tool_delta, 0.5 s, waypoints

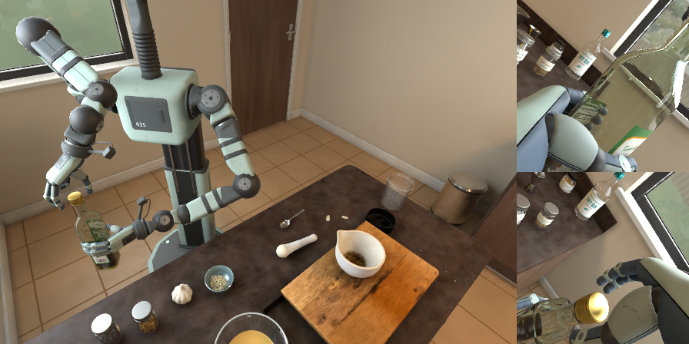R -453 519 530, 1 100 0, -67 0 -75, 57, tips 12 4 104, 20 74 105, 5 74 105, -8 34 56. L -465 678 534, -99 -5 9, 9 0 100, 55, tips 13 -5 105, 18 -73 105, 3 -71 106, -11 -73 102. Camera 794, 2 62 78, 100 -3 0

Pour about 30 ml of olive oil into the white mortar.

R500500499500500500486t500508500i500492500m500492500r500500500 L501500500500500500486t502470498i500524497m501513497r501507500
